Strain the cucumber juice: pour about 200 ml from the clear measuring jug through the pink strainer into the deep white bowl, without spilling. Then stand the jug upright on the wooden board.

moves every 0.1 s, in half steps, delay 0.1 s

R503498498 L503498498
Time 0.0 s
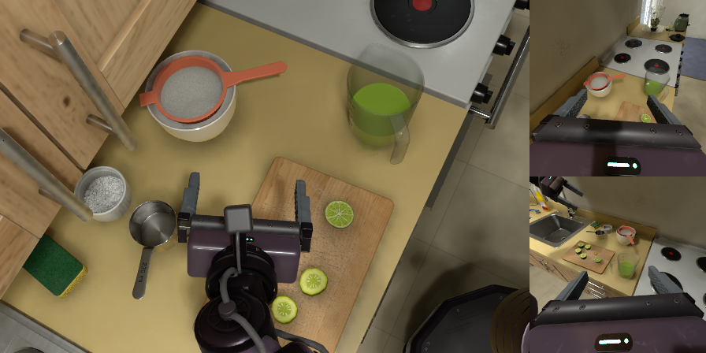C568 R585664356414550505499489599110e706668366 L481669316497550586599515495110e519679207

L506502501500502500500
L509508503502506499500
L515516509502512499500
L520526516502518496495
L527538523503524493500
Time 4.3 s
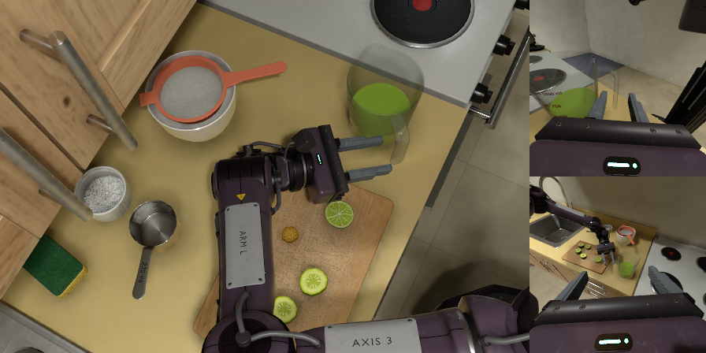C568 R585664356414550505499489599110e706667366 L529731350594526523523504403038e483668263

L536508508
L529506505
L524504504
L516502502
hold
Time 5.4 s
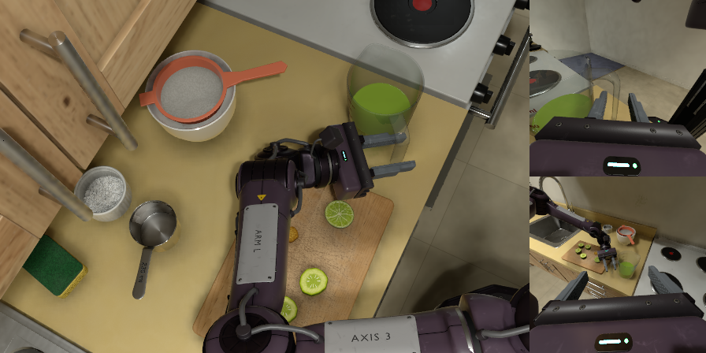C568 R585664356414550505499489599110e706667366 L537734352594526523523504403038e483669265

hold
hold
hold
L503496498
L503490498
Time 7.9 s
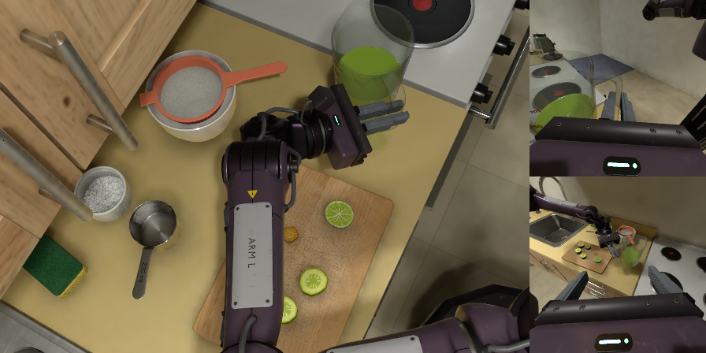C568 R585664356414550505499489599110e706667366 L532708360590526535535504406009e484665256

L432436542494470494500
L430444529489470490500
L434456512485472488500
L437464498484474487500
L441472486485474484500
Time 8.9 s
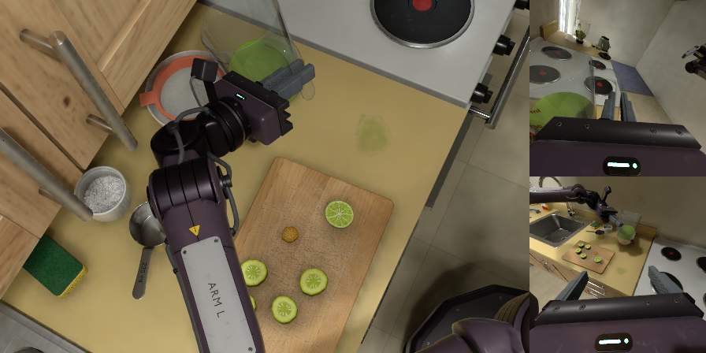C568 R585664356414550505499489599110e706668366 L497688364570523568571465439009e488665243

L473504477485486477500
L477506484484488475500
L486506493486492478500
L492504498489496483500
L497502502492498488500
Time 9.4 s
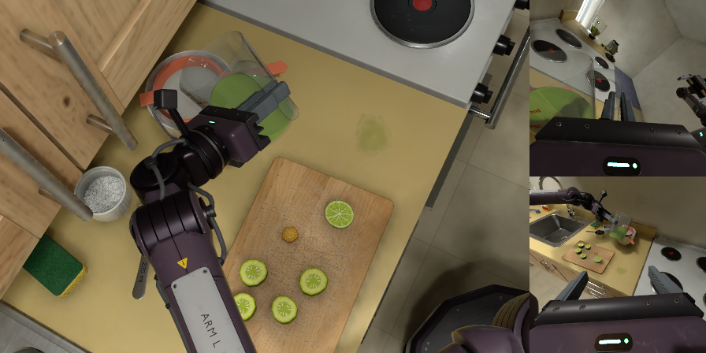C568 R584664356414550505499489599110e706668366 L489690359566520572566438457009e490666238

L500500500496500493500
L502496499499500498500
hold
hold
hold
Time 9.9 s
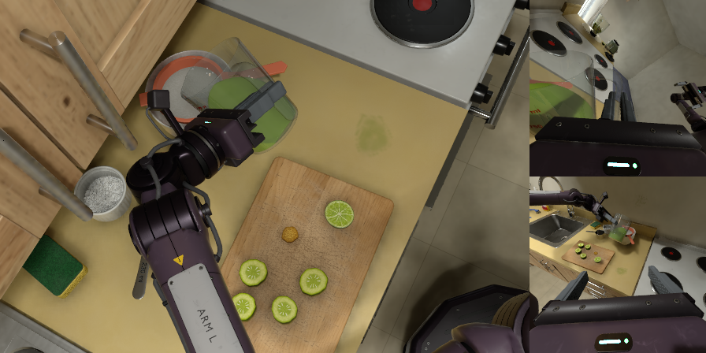C568 R585664356414550505499489599110e706668366 L488691359567519572561432460009e489666239

hold
hold
L503496498500500500500
hold
hold
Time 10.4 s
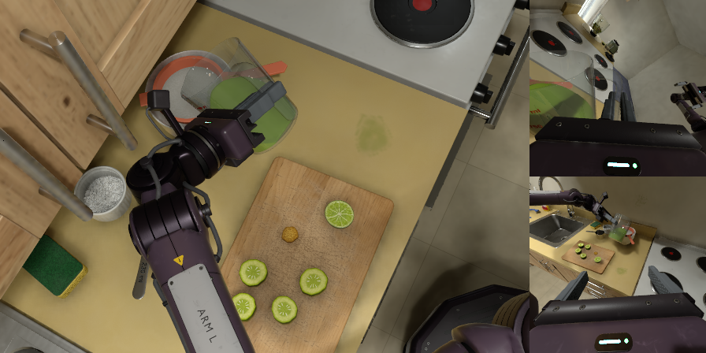C568 R584664356414550505499489599110e706668366 L488691359567519572561431461009e489666239

hold
hold
hold
hold
hold
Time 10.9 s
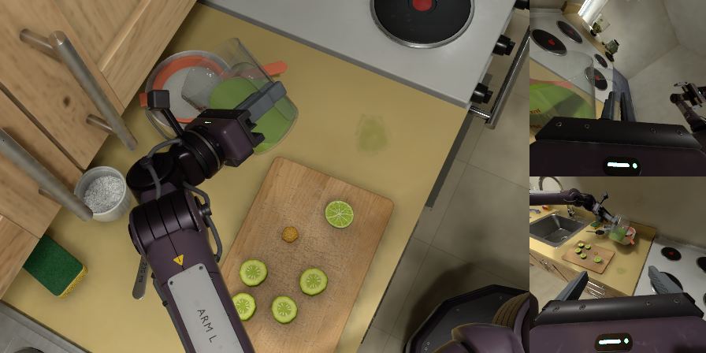C568 R584664356414550505499489599110e706668366 L488691359567519572561431461009e489666239

hold
hold
hold
hold
hold
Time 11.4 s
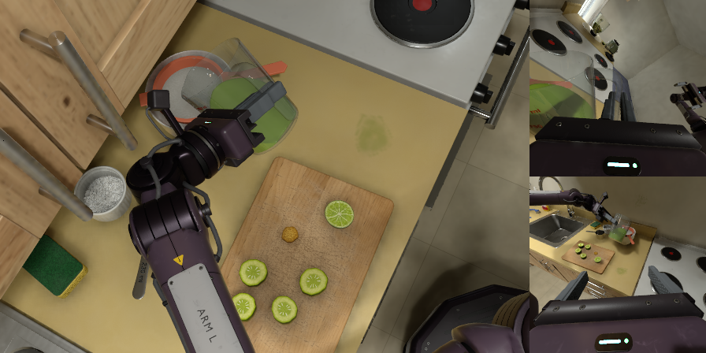C568 R584664356414550505499489599110e706668366 L488691359567519572561431461009e489666239

hold
hold
hold
L500492500499500498500
L498490501496500493500
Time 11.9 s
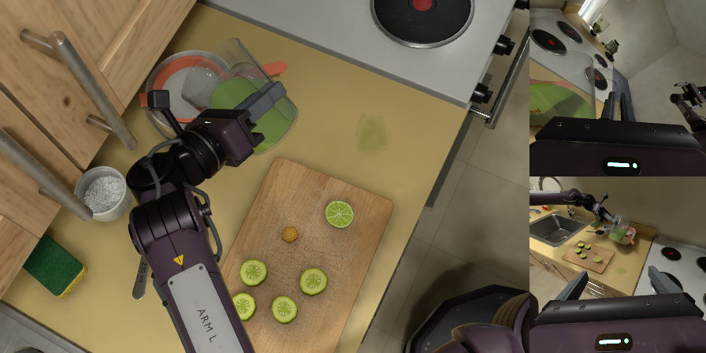C568 R584664356414550505499489599110e706668366 L488691359567519572561431461009e489666239

L495492503494500487500
L492496505492500484500
L490494507490500485500
L490490507491500487500
L493488504495500492500
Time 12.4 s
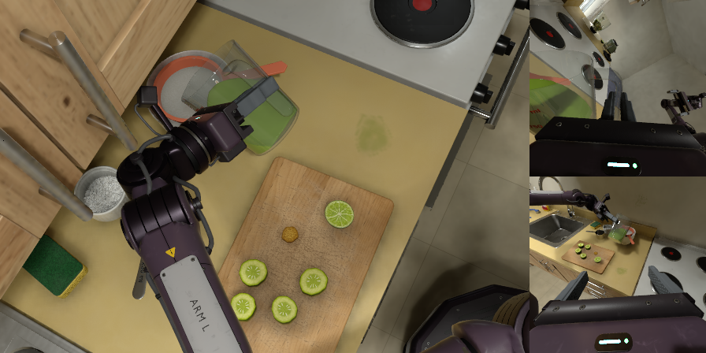C568 R584664356414550505499489599110e706668366 L486690361569516570552421467009e488666243

L498490501497500495500
L501490502499500496500
L498492501499500496500
L498492501497500495500
L498492501497500495500
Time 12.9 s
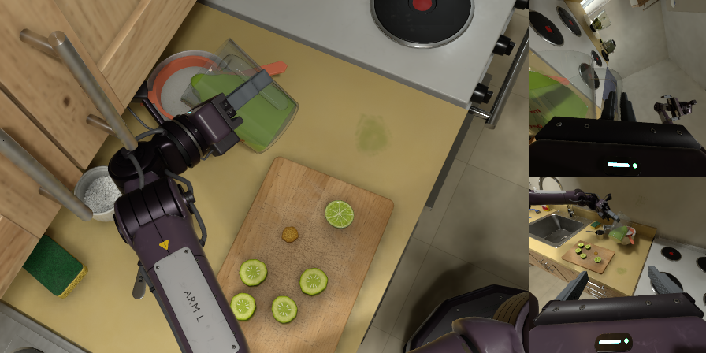C568 R585664356414550505499489599110e706668366 L484689362571514569546416470009e487665245

L498492501498500497500
L498492501498498497500
L498490501498498494500
L498492501498500494500
L498492501497500495500
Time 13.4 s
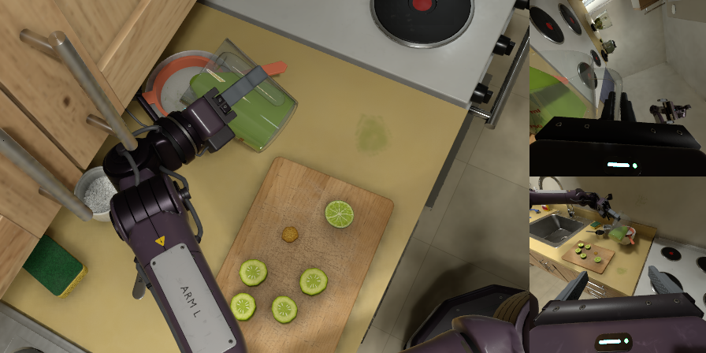C568 R585664356414550505499489599110e706668366 L482688363571512569541413474009e486665247

L497492502497500495500
L497492502498500497500
L498492501498500497500
L498490501498500497500
L497492499497500495500
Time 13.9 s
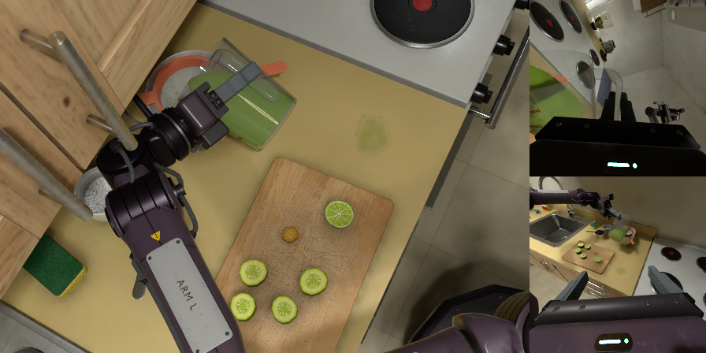C568 R584664356414550505499489599110e706668366 L481687365572511569537410477009e486665249

L498492501498500494500
L497494502498500494500
L497494502497500495500
L498494501497500495500
L498492501498500497500
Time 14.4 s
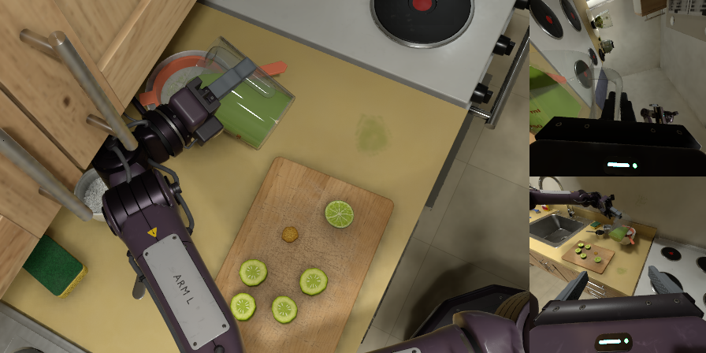C568 R584664356414550505499489599110e706668366 L479686366572510568531407480009e485665251

L497492499497500495500
L498490501497500495500
L498490501498500497500
L500492500
hold
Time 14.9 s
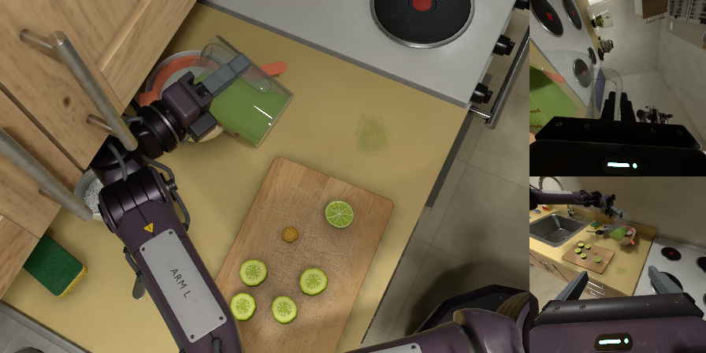C568 R585664356414550505499489599110e706668366 L477685367573509568527405483009e485665253

hold
L505494497499500498500
hold
L505496497501500502500
L508500495503500505500
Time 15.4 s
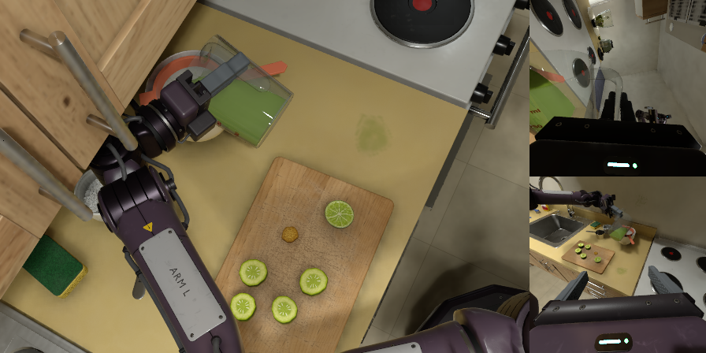C568 R585664356414550505499489599110e706668366 L477685367573508568526405483009e485665253

L513502491505500508500
L520504487510500515500
L526506481513500520500
L528508481514500522500
L527512482514500522500
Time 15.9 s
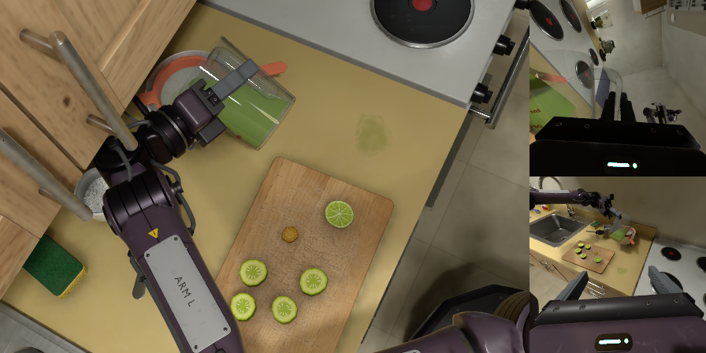C568 R584664356414550505499489599110e706668366 L481687364572511569537410477009e486665249

L523514485514500522500
L522512486514500522500
L520504487514502522500
L520498487514502522500
L517498489511500517500
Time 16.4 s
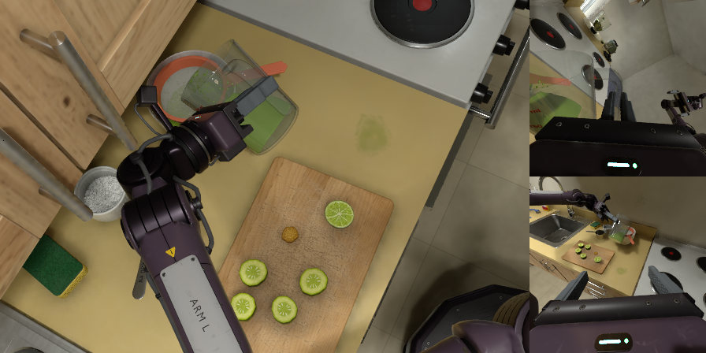C568 R584664356414550505499489599110e706668366 L486690361569517571554424465009e488666242

L512502492508500512500
hold
hold
L502498499501500502500
hold
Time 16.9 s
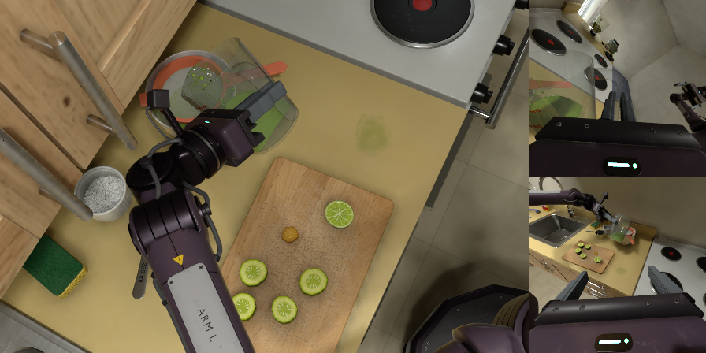C568 R585664356414550505499489599110e706668366 L488691359567519571561431461009e489665240

hold
hold
hold
L503496498
hold
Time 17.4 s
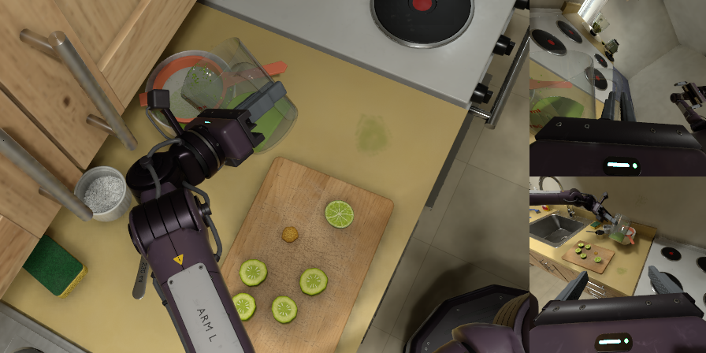C568 R585664356414550505499489599110e706668366 L488691359567519571561431461009e489665240

hold
hold
hold
hold
hold
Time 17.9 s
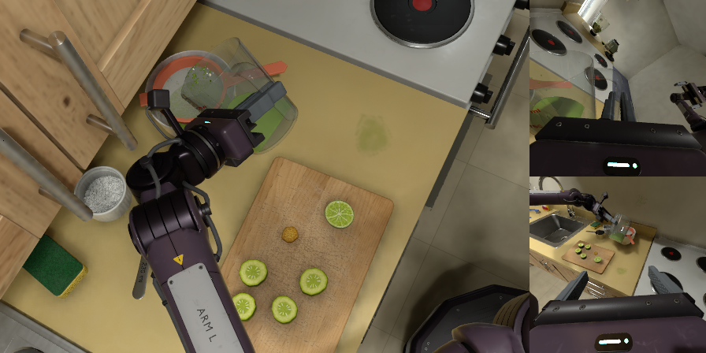C568 R585664356414550505499489599110e706668366 L488691359567519571561431461009e489665240

hold
hold
hold
hold
hold
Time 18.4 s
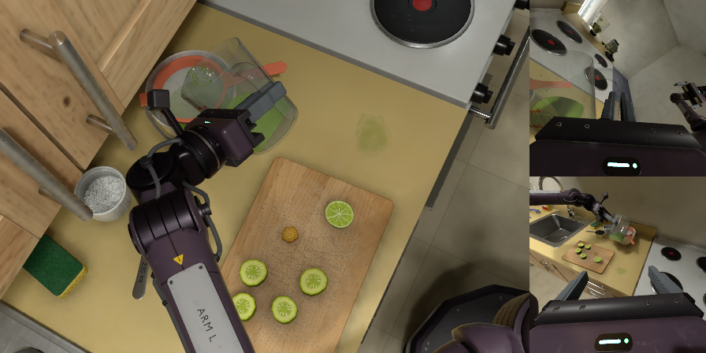C568 R585664356414550505499489599110e706668366 L488691359567519571561431461009e489665240

hold
hold
hold
hold
hold
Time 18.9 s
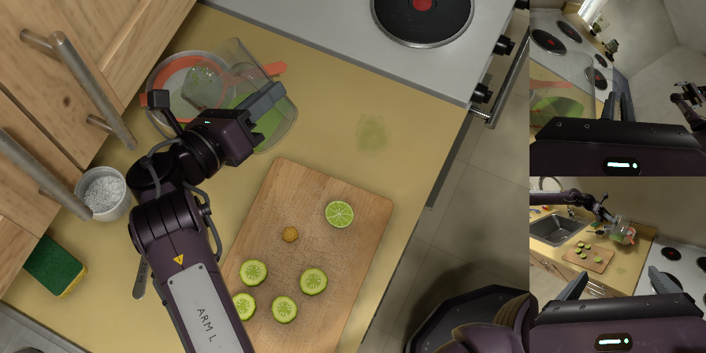C568 R585664356414550505499489599110e706668366 L488691359567519571561431461009e489665240

hold
L505498497502500503500
L506498491504502507500e500506500
L511500476505510508500
L517500460508520509500
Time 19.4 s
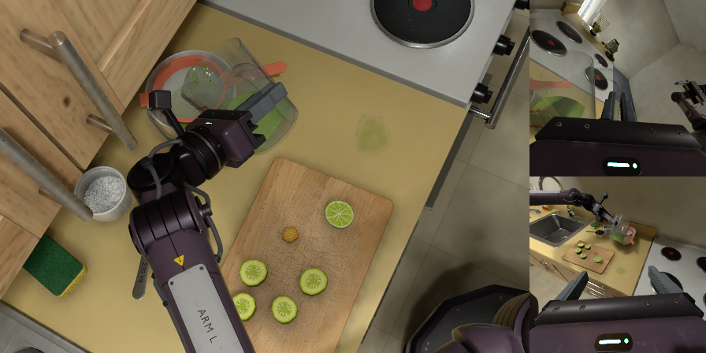C568 R585664356414550505499489599110e706668366 L489691359567520571562433460009e489666239

L525504443507528510500
L529504431505534508500
L529506428509534511500
L529510431515530512500e492486524
L529516438519526514500
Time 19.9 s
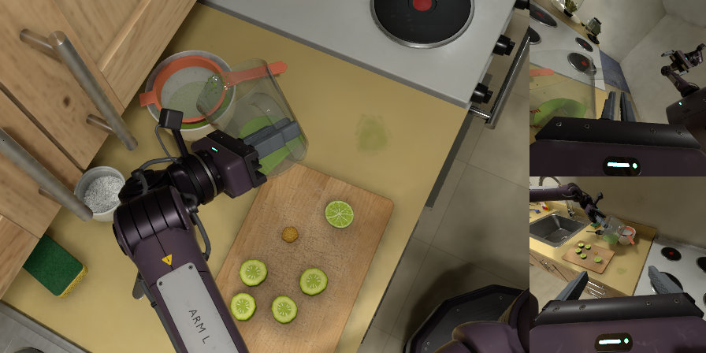C568 R585664356414550505499489599110e706668366 L494693343582522554555441440009e489662240

L525520448524524518500
L524526453526520519500
L520528458528518517500e502476503
L517530460528518517500e501464502
L516534463530518516500e504460499
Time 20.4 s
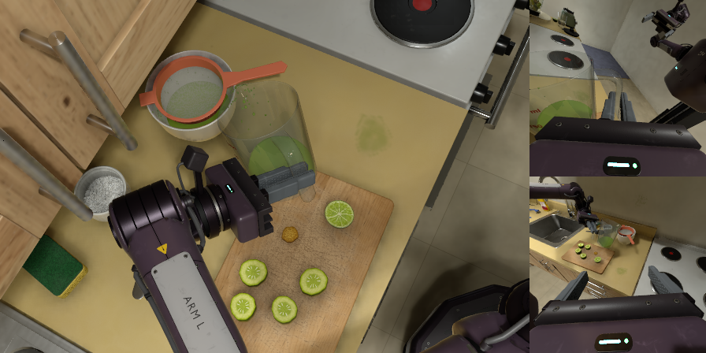C568 R584664356414550505499489599110e706668366 L499700329588524542548465420009e488658242

L512534468531516515500e508464497
L509538470530514516500e507470500
L507542474529514515500e504474509
L505548478527516511500e495480522
L501556483517514508500e490490533
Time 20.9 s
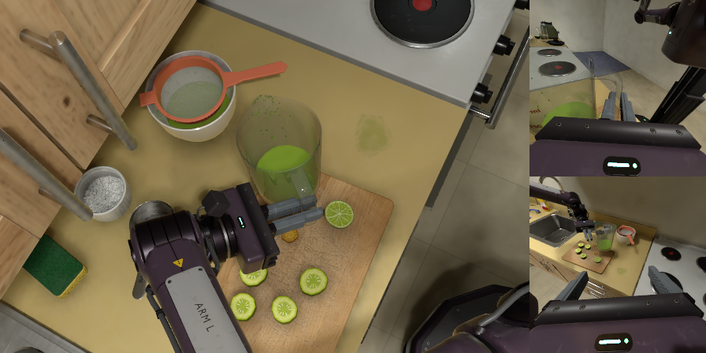C568 R585664356414550505499489599110e706668366 L501711321590526535537495407009e490648243

L500562488508508505500e489506534
L501552494504504502500e489514524
L502538496e493516514
L503524498e494512509
L503514498e497510507
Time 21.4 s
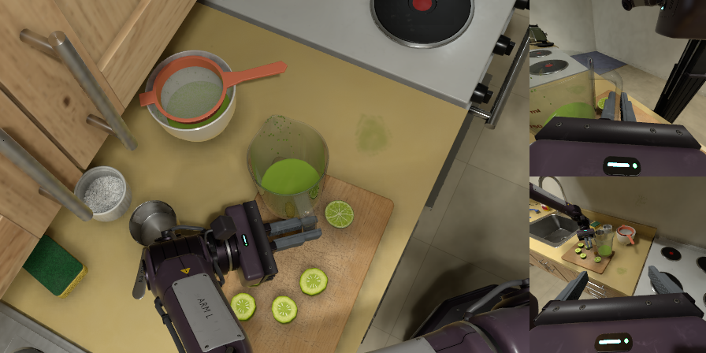C568 R584664357414550505499489599110e706668366 L501726319592526529530504405009e487649250

L503510498e496508505
L502510499e498508504
L502504499e498506504
Le498504501
hold
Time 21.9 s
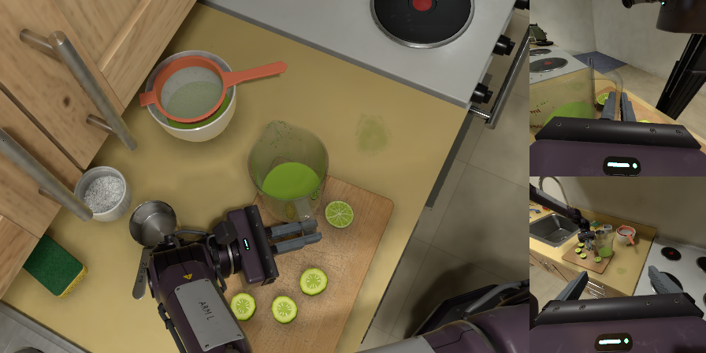C568 R585664356414550505499489599110e706668366 L501729319592526530530505405009e486651251

hold
L503500498500500500529
hold
hold
hold
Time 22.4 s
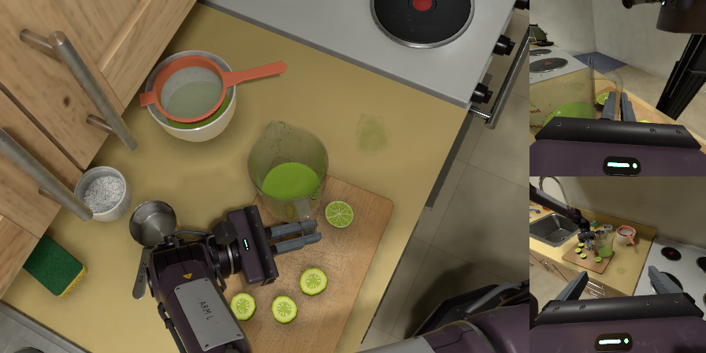C568 R585664356414550505499489599110e706668366 L501729319592526530530505405009e486651251

hold
hold
hold
L497494495
L486492493
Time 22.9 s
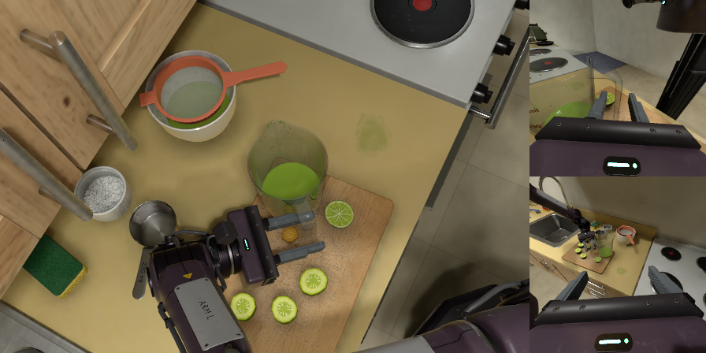C568 R585664356414550505499489599110e706668366 L501729319592526530530505405038e486651251

L467486486
L451478477500500500540
L447466463500500500540e503484498
L452456452500500500540e508478487
L471450448500500500540e514470481
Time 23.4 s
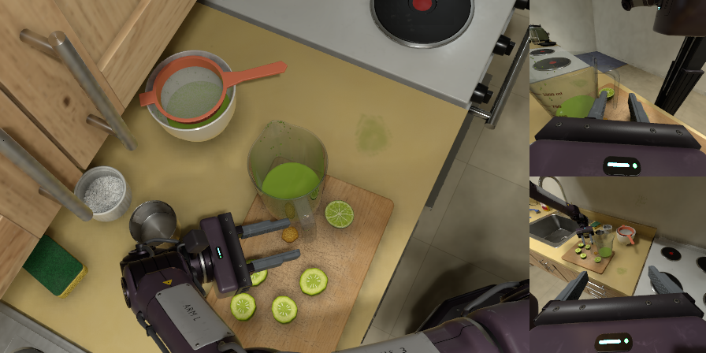C568 R584664357414550505499489599110e706668366 L490725314592526530530504405038e487648252

L494452451500500500540e517468475
L506462465500500500526e515474478
L509476477
L507488488
hold
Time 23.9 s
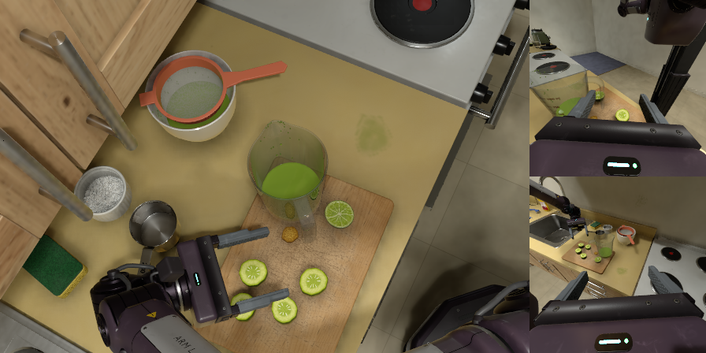C568 R585664356414550505499489599110e706668366 L486714303592526530530504405080e491640246

hold
hold
hold
L503498498
hold
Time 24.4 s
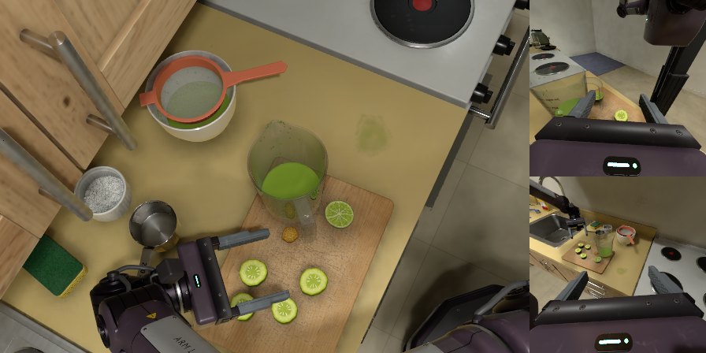C568 R585664356414550505499489599110e706668366 L486714303592526530530504405080e491640246

hold
hold
hold
hold
hold
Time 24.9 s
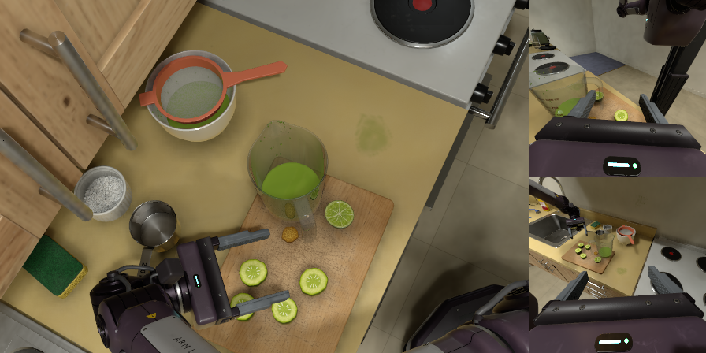C568 R585664356414550505499489599110e706668366 L486714303592526530530504405080e491640246

hold
hold
hold
hold
hold
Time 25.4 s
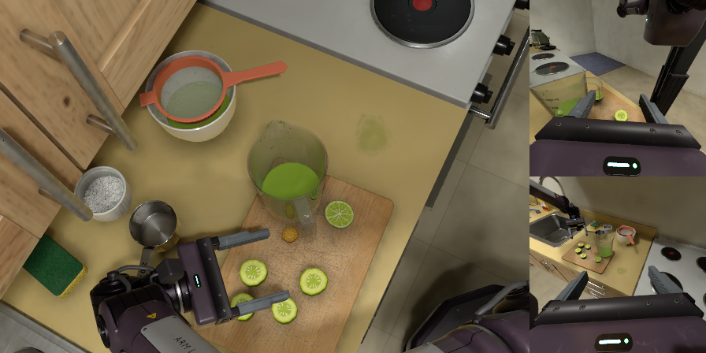C568 R585664356414550505499489599110e706668366 L486714303592526530530504405080e491640246

done
